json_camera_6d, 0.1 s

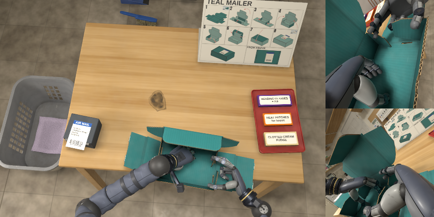R 191 247 1315, -97 -13 18, 18 -95 26, 89, tips 24 -1 124, 24 105 125, 4 101 128, -10 41 66, -22 39 59. L 82 225 1389, 0 36 93, -82 53 -21, 53, tips 14 -12 124, 21 -79 126, 4 -81 125, -12 -82 121, -28 -84 109. Base. Camera 2124, -1 -39 -92
{"right": {"position": [0.191, 0.247, 1.315], "rotation": [-0.134, -0.286, -0.949, 0.178, -0.949, 0.261], "gripper": 0.089, "thumb": [0.024, -0.001, 0.124], "index": [0.024, 0.105, 0.125], "middle": [0.004, 0.101, 0.128], "ring": [-0.010, 0.041, 0.066], "little": [-0.022, 0.039, 0.059]}, "left": {"position": [0.082, 0.225, 1.389], "rotation": [0.573, 0.765, -0.293, -0.819, 0.534, -0.208], "gripper": 0.053, "thumb": [0.014, -0.012, 0.124], "index": [0.021, -0.079, 0.126], "middle": [0.004, -0.081, 0.125], "ring": [-0.012, -0.082, 0.121], "little": [-0.028, -0.084, 0.109]}, "base": [0.000, 0.000, 0.000]}

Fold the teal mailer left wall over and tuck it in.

{"right": {"position": [0.191, 0.248, 1.321], "rotation": [-0.135, -0.285, -0.949, 0.178, -0.949, 0.260], "gripper": 0.089, "thumb": [0.009, -0.002, 0.123], "index": [0.024, 0.105, 0.125], "middle": [0.002, 0.100, 0.128], "ring": [-0.010, 0.041, 0.066], "little": [-0.021, 0.039, 0.059]}, "left": {"position": [0.081, 0.229, 1.400], "rotation": [0.574, 0.764, -0.296, -0.819, 0.536, -0.203], "gripper": 0.053, "thumb": [0.015, -0.013, 0.124], "index": [0.021, -0.081, 0.126], "middle": [0.004, -0.081, 0.125], "ring": [-0.012, -0.082, 0.121], "little": [-0.028, -0.084, 0.109]}, "base": [0.000, 0.000, 0.000]}
